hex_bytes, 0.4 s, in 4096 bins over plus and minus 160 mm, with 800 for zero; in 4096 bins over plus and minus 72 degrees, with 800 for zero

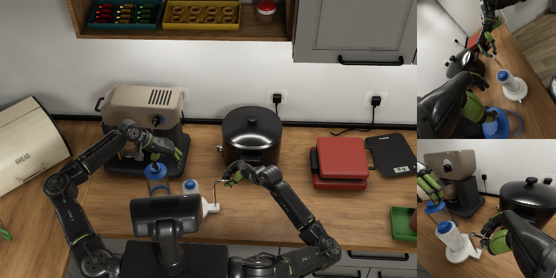R 5 1463 1127, -64 77 -4, -6 -1 100, 10, tips 14 35 125, 23 59 125, 7 59 125, -10 40 67, -21 39 60. L -215 1408 1161, 0 100 -1, -98 -1 -19, 58, tips 15 -10 124, 23 -83 126, 6 -83 126, -10 -40 66, -21 -39 60. Camera 1637, -3 74 67, 100 4 0

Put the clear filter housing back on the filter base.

800800800800800800E9680080080080080080080080080080080080080080080064F9FB7BD8027FF521644800800800800800800800800800800800800800800800
